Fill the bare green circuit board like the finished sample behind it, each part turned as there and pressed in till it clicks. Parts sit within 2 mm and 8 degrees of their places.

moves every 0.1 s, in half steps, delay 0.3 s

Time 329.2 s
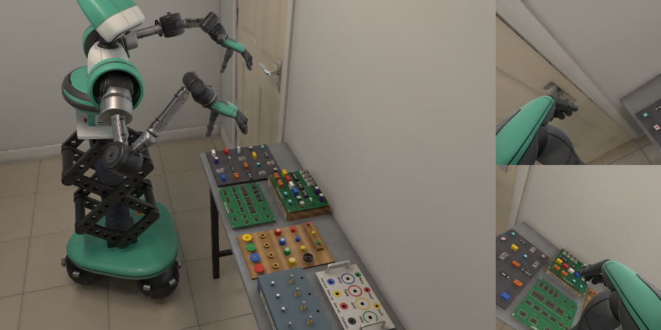C536 R489703579501600500595499532096t515488623i521606624m504606625r487607622l472604602e409711545 L494697690501600500405501468096t515512623i521394624m504394625r487393622l472396602e422675749

hold
L500496500e501506498
R500502500e494496500 L498488501e504514493
Re490492501 L498478499e504516486
Re484486503 L498472499e501510483
R498500501e480482504 L498466499e499500482
Re478478502 L498462501e496492480
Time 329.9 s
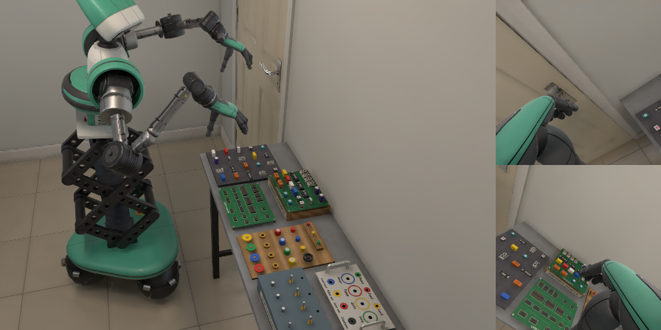C536 R489703579501600500595499532096t515488623i521606624m504606625r487607622l472604602e409711545 L494696690501600500405501468096t515512623i521394624m504394625r487393622l472396602e422676748

Re476478503 L498462501e496490480
Re478476502 L502462499e496488478
Re478476504 L502466499e496490480
R500500500e482480503 L500470500e496494480
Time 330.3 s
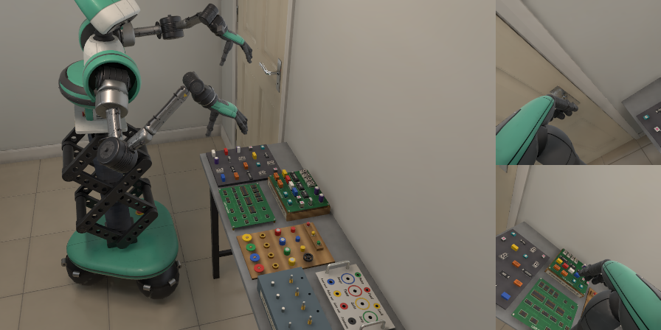C536 R488703579501600500595499532096t515488623i521606624m504606625r487607622l472604602e406707545 L494688690501600500405501468096t515512623i521394624m504394625r487393622l472396602e422677744

Re486482502 L500476500e497498482
Re490488503 L500484500e499506482
R500498500 Le501514481
hold
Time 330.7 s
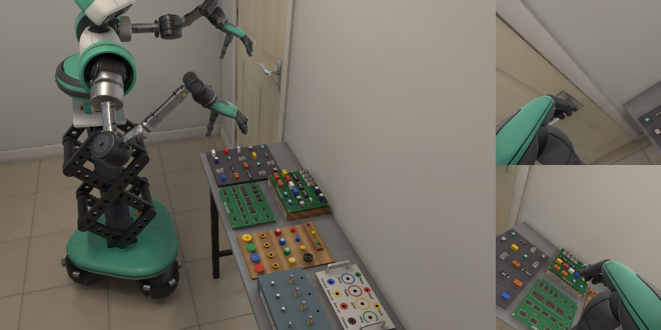C536 R489703579501600500595499532096t515488623i521606624m504606625r487607622l472604602e401702546 L494681690501600500405501468096t515512623i521394624m504394625r487393622l472396602e421674740

hold
L501498502
hold
hold
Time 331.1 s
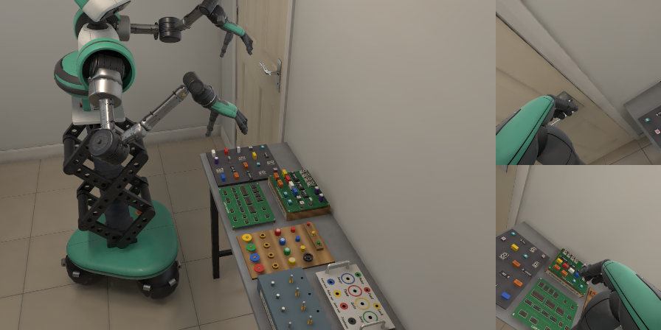C536 R489703579501600500595500532096t515488623i521606624m504606625r487607622l472604602e400701546 L494680690501600500405501468096t515512623i521394624m504394625r487393622l472396602e421676737

B500499500
B502493499
B504483498
B507471497
B509460496
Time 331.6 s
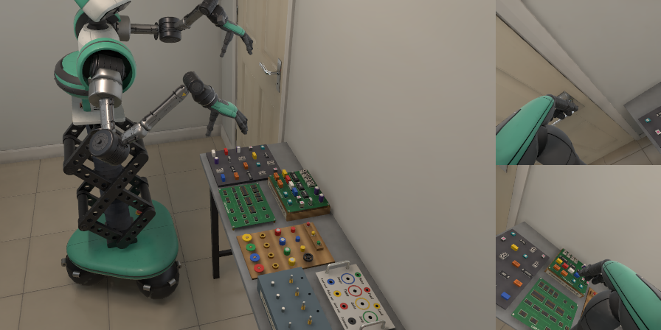C536 R489703579501600500595499532096t515488623i521606624m504606625r487607622l472604602e400701546 L494680690501600500405501468096t515512623i521394624m504394625r487393622l472396602e421676737

B511451495
B512445494
B513441494
B513439494
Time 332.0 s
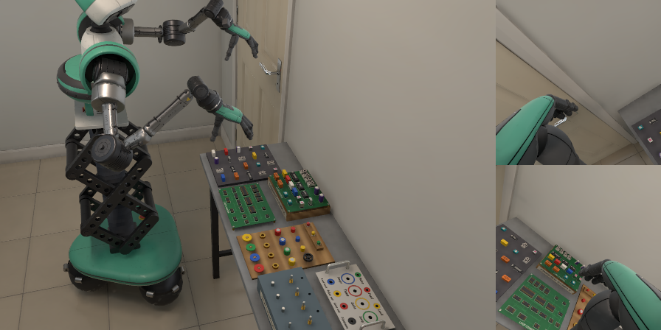C536 R494702567501600499595499531096t515488623i521606624m504606625r487607622l472604602e405701537 L501680679501600500405501469096t515512623i521394624m504394625r487393622l472396602e427676728

B513439494
B513441494
B512446494
B510453495
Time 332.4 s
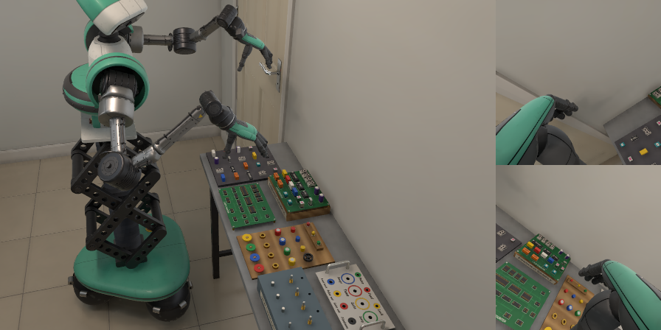C536 R506703543501600500596499529096t515488623i521606624m504606625r487607622l472604602e415701515 L514680654501600500404501471096t515512623i521394624m504394625r487393622l472396602e441676706

B508462496
B506472497
B504484498
hold
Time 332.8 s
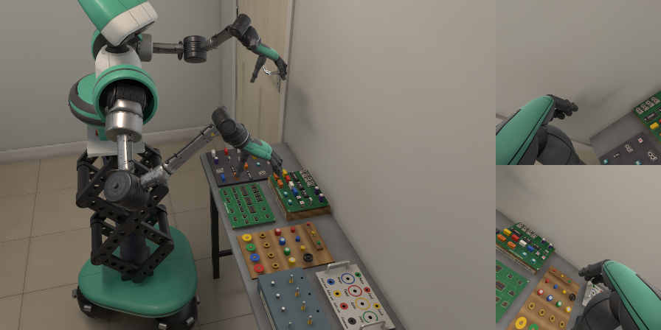C536 R515703521500600500596500528096t515488623i521606624m504606625r487607622l472604602e424701495 L526680633500600500404501472096t515512623i521394624m504394625r487393622l472396602e453676685

R496496508
hold
hold
hold
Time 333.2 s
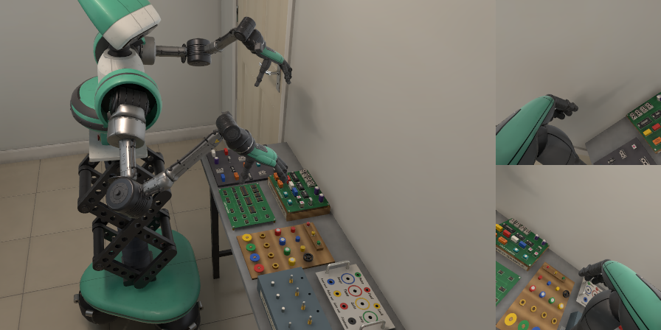C536 R518703516501600500596499527096t515488623i521606624m504606625r487607622l472604602e428701488 L529680627501600500404501473096t515512623i521394624m504394625r487393622l472396602e458676678

hold
hold
hold
hold
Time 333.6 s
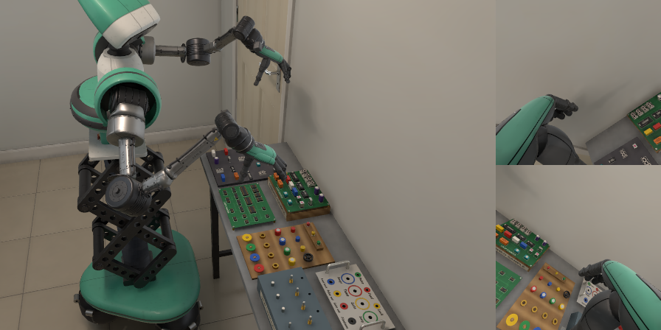C536 R517703517501600500596499527096t515488623i521606624m504606625r487607622l472604602e427701488 L528680628501600500404501473096t515512623i521394624m504394625r487393622l472396602e457676678

hold
E501500
E514507
E539521
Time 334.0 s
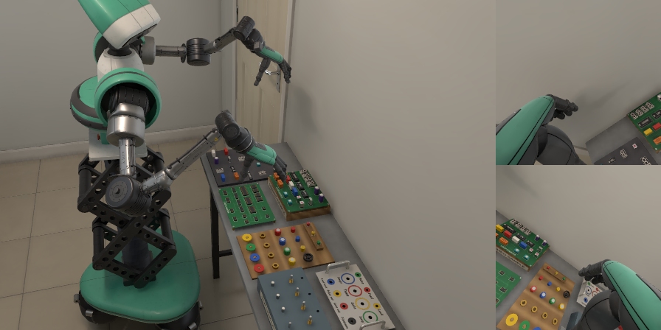C536 R517703517501600500596499527096t515488623i521606624m504606625r487607622l472604602e427701488 L528680628501600500404501473096t515512623i521394624m504394625r487393622l472396602e458676678

E566535
E579542
E568536
hold
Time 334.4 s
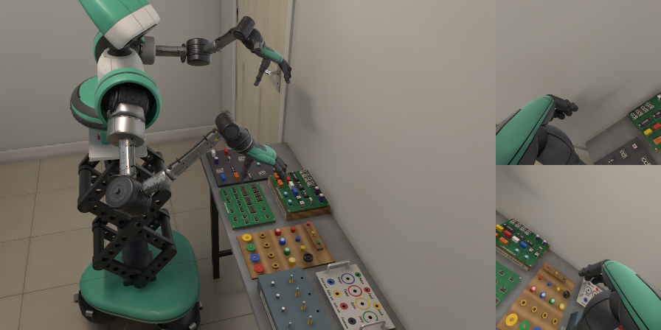C536 R517703517501600500596499527096t515488623i521606624m504606625r487607622l472604602e427701488 L528680628501600500404501473096t515512623i521394624m504394625r487393622l472396602e458676678

hold
hold
hold
hold
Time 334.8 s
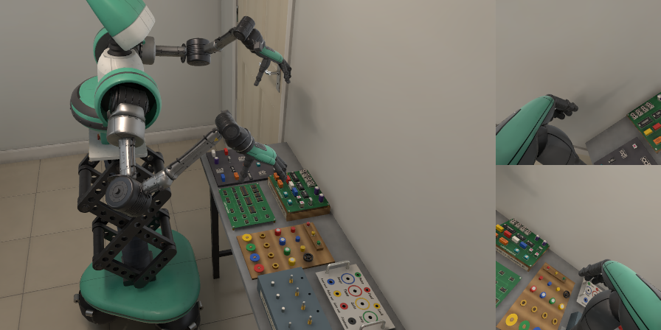C536 R517703517501600500596499527096t515488623i521606624m504606625r487607622l472604602e427701488 L528680628501600500404501473096t515512623i521394624m504394625r487393622l472396602e458676678

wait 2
Rm500499500
Ri498500500m500488501r500494501l500499500
Ri496500500m500457488r500467498l502482507
Ri495500500m502442464r502438474l505451500
Rm502455454r502444453l507437475
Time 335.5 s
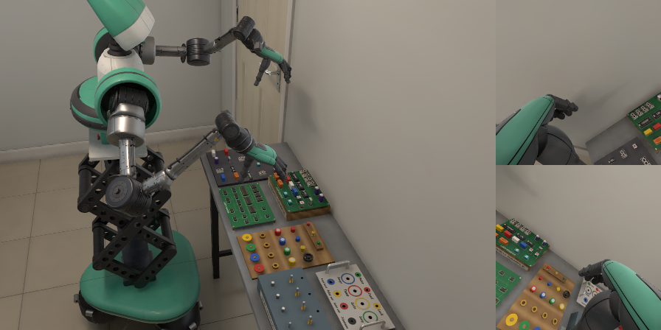C536 R517703517501600500596499527096t515488623i521606624m504606625r487607622l472604602e427701488 L528680628501600500404501473096t515512623i521394624m504394625r487393622l472396602e458676678

Ri498500500m502479465r503468451l505455455
Rl503483458
Rm500498493r500499490l500499479
Rm500500495l501500496
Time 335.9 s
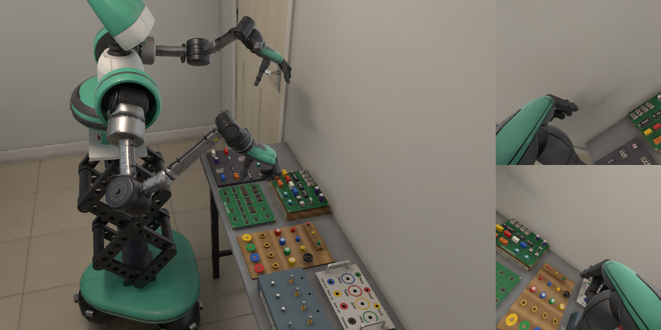C536 R517703517501600500596499527072t515488623i516604624m506546587r490542588l477545593e427701488 L528680628501600500404501473096t515512623i521394624m504394625r487393622l472396602e458676678

R498502506t500505501i499495501r500501496l501501497 L496500504
R498508516t500510501i499489501 L486500514e494492524
R496516532500498502500t500512501i500488501l500501498 L474498528e487484546
R491522548498498504500t500513500i500487500 L461496539e479480564
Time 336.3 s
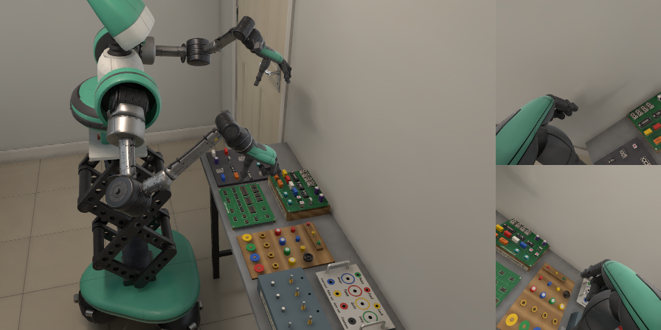C536 R517703517501600500596499527072t515488623i516605624m506544575r490540570l479538562e427701488 L528680628501600500404501473096t515512623i521394624m504394625r487393622l472396602e458676678

R489530562498498504500t500512500i500487500 L451500551e469478578
R487536574498496504500t500513500i500487500 L441498561e457468589
R487542582500496506500t500514500i500487500 L431498569e443462597
R485544588500496506500t500512500i500488500 L425498575e435474593
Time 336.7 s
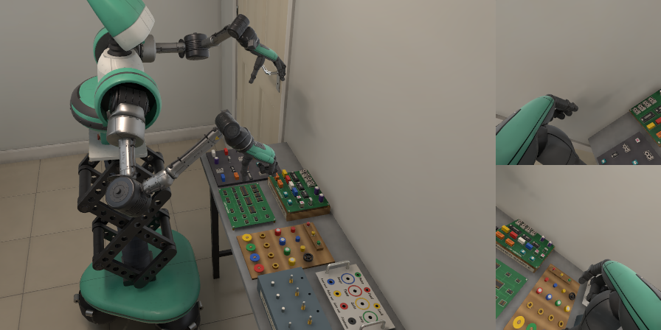C536 R516707524499600499596501528049t515503624i515590625m506544574r490540566l479539560e427701488 L522680633501600500404501473096t515512623i521394624m504394625r487393622l472396602e455674686

R485544590498496506500t500510500i500488500 L425500577e427478587
R485546592498496506500t500509500i500489500 L425500575e421488581
R487544590500496504500t500509500i500495500 L429498573
R487542584500496504500t500508500i500496500 L433498569
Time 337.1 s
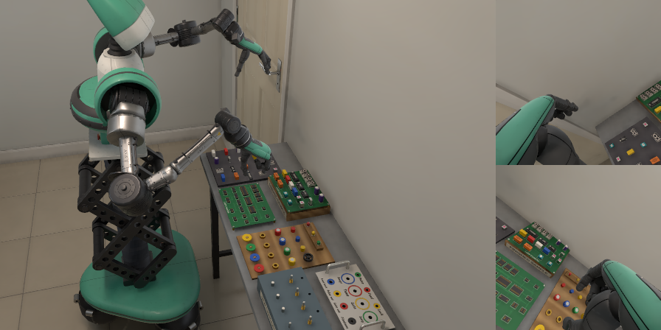C536 R513715540495600498595505531026t515518624i515574625m506544574r490540566l479539560e429699487 L508680647501600500404501473096t515512623i521394624m504394625r487393622l472396602e444668705

R489538578500498504500t501509498i502488497m500500499r500500499l500500499e556460503 L437498565
R489538576500498506500t499500500i500498500m501500500r501500500l501500500e556512525 L435498565
R489538578500498504500t500507498i500493498e549562545 L435498565
R489536574500496504500t502521493i503483493m500500498r500500497l500500498 L441498559
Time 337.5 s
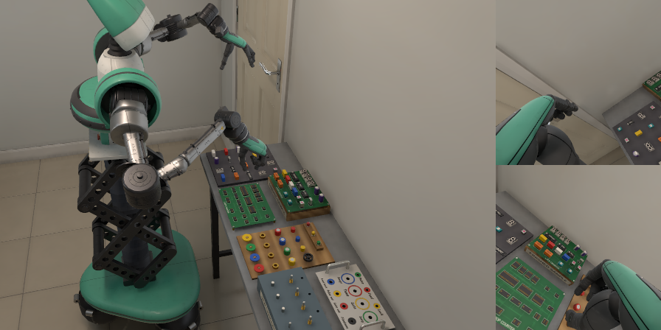C536 R510724558491600496594510533012t515528624i515566625m506544574r490540566l479539560e438690485 L494680662502600500404501473096t515512623i521394624m504394625r487393622l472396602e428667719

R489530560500496504500t500502500i500499500m499500500r499500500l500499500 L453500547
R493522542t499493502i498509503 L465500533
R496514528500498502500i497512504r500500502l500500501 L478498522
R498508514m500500501 L490498512
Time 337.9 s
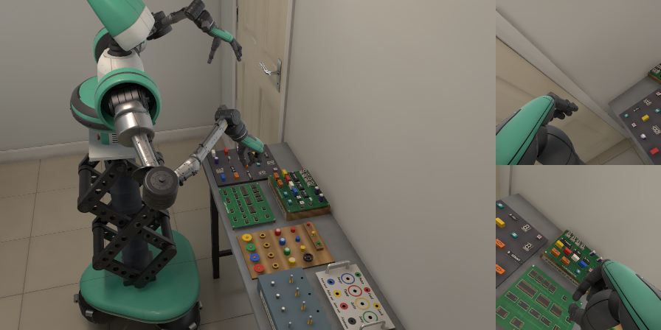C536 R508732573488599496593513535000t516540621i518552621m507544573r490540565l479539558e448697492 L482680674501600500404501473096t515512623i521394624m504394625r487393622l472396602e411668728

hold
L500500500
hold
hold
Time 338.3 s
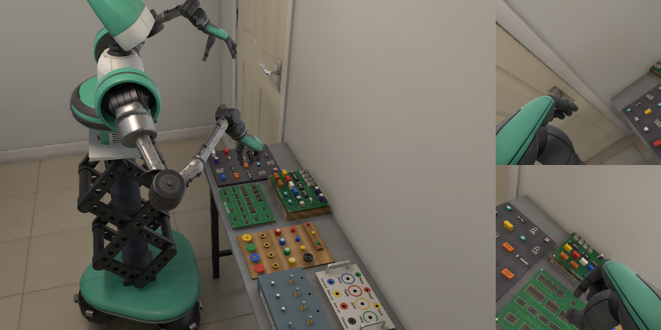C536 R507734578487599495592514536009t515530624i515563626m506544574r490540566l478539559e451703498 L478680678501600500404501473096t515512623i521394624m504394625r487393622l472396602e402667730

R500498512
R502496526
R503496544500502498500
R505500558500504496500
R505512576502504494500
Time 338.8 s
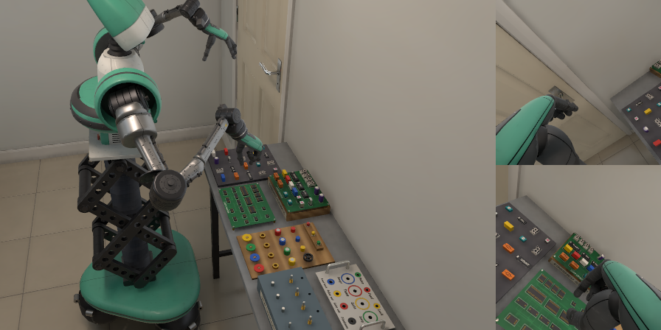C536 R507734579487599495592514536009t515529624i515564626m506544575r490540566l478539559e452704498 L478680678501600500404501473096t515512623i521394624m504394625r487393622l472396602e402667730

R507524588502504492500
R507544592502504492500
R507562588504506492500
R507578576504506490500
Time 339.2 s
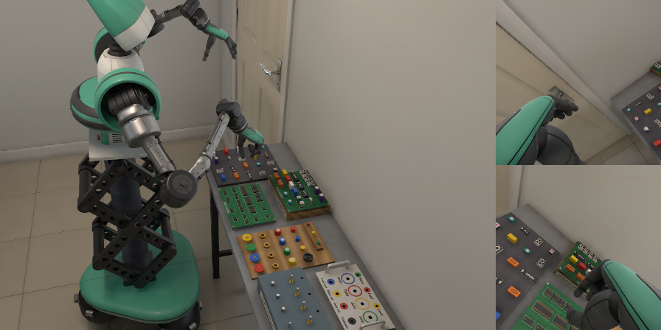C536 R508736592489599497593511534009t515529624i515564626m506544575r490540566l478539559e458711509 L478680678501600500404501473096t515512623i521394624m504394625r487393622l472396602e402667730

R505590562504506490500
R503594546504506492500
R502590532504506492500
R500578516502504492500
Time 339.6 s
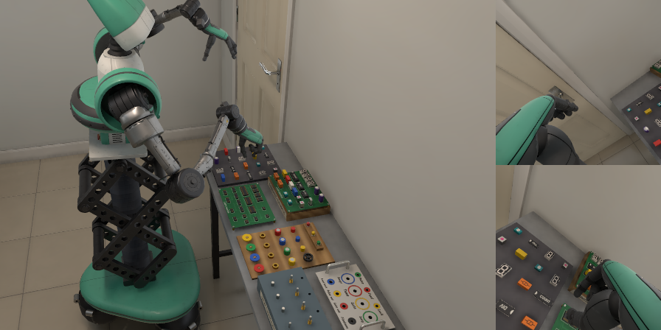C536 R510749609495600498595505530009t515529624i515564626m506544575r490540566l478539559e460719523 L478680678501600500404501473096t515512623i521394624m504394625r487393622l472396602e402667730

R500562508502504494500
R498542502502502496500
R498526500e494500498
R500514498500502498500e500498496
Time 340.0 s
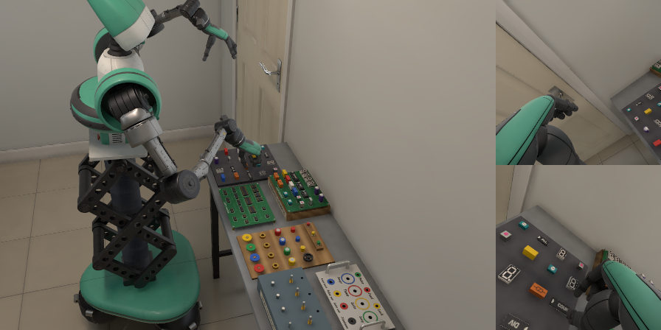C536 R511765615500600500596500527009t515529624i515564626m506544575r490540566l478539559e456725529 L478680678501600500404501473096t515512623i521394624m504394625r487393622l472396602e402667730

hold
hold
hold
hold
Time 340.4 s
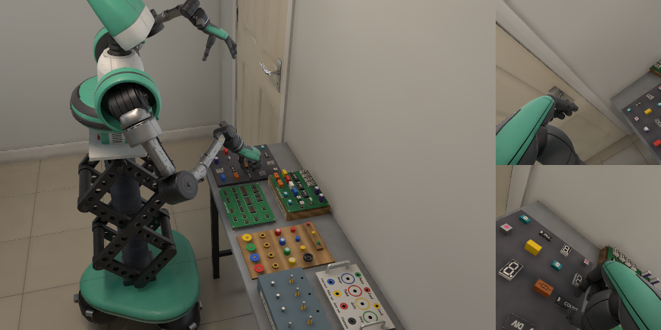C536 R511770615501600501597498526009t515529624i515564626m506544575r490540566l478539559e454726529 L478680678501600500404501473096t515512623i521394624m504394625r487393622l472396602e402667730

R500510498500498500500
R500520496
R500522496500498500500
R500514498
hold
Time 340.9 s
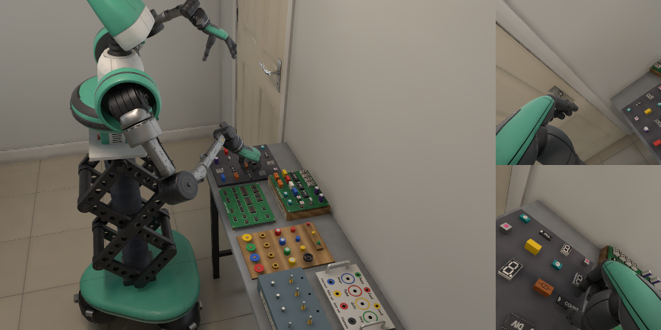C536 R511772615501600501596498526009t515529624i515564626m506544575r490540566l478539559e454726529 L478680678501600500404501473096t515512623i521394624m504394625r487393622l472396602e402667730

hold
Rt500503500i500498500
Rt501505499i501495499m500500499r500500499
Rt501513497i502487496m500500497r500500497l501500498
Rt502519493i503480492
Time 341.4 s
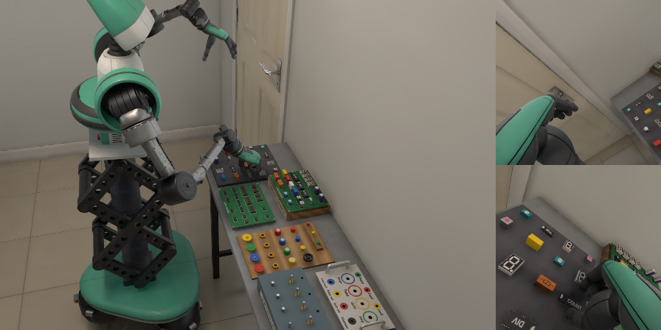C536 R511774615502600501596498527009t515529624i515564626m506544575r490540566l478539559e453726528 L478680678501600500404501473096t515512623i521394624m504394625r487393622l472396602e402667730

Ri503484494m500500497r500500497l501500497
Rt501509497i501492497m500500497r500500497
Rt501508497i501492497m500500497r500500497l500500498
Rt501509497i501491497m500500497r500500497l500500498
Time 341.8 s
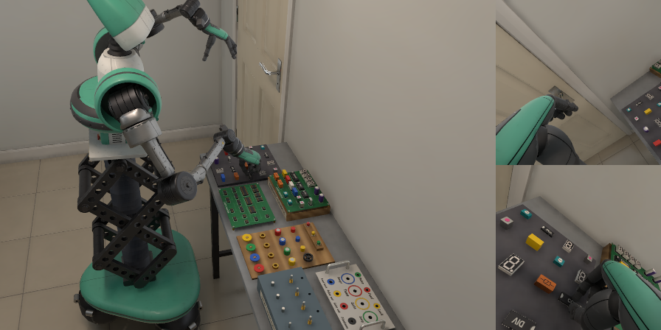C536 R511774615502600501596498527000t515539622i517553623m506544572r490540564l479539558e453726528 L478680678501600500404501473096t515512623i521394624m504394625r487393622l472396602e402667730

Rt502510496i502490496m500500497r500500497l500501498
Rt502511496m500500497l501501498
Rt501513495i502489495m500500497r500501498l501501498
hold
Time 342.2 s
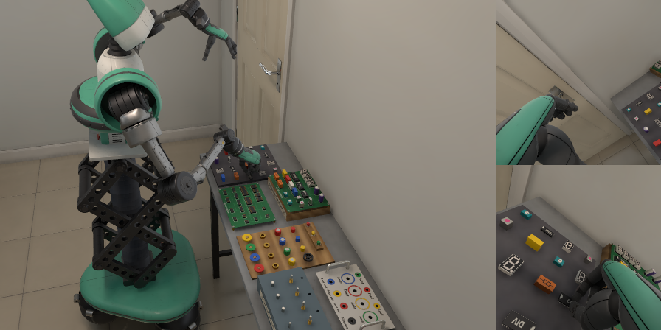C536 R511774615502600501596498527000t515539622i517553623m506544568r490540560l479539555e453726528 L478680678501600500404501473096t515512623i521394624m504394625r487393622l472396602e402667730

Rt501513495m500500497r500501498l500501498
hold
R498496500
R498486500m500501499r499501499l499501499
R498476494
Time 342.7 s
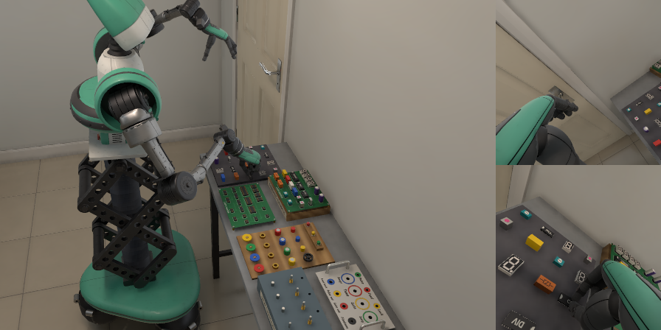C536 R511774615502600501596498527000t515539622i517553623m506544564r490541557l479541552e453726528 L478680678501600500404501473096t515512623i521394624m504394625r487393622l472396602e402667730

R498470482
R495474464502502500500r500502499
R491480444504502502500
R487490428506504502500
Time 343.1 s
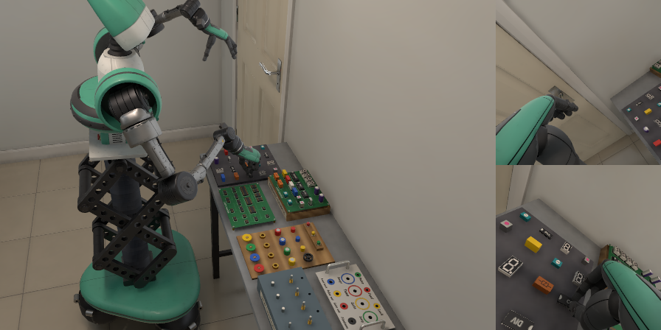C536 R511771614501600501596498527000t515540622i517553623m506545563r490542556l478542551e454726528 L478680678501600500404501473096t515512623i521394624m504394625r487393622l472396602e402667730

R485496420508506502500
R485504424508506502500
R489508436506504502500e477460438
R493510454504504500500e487468456
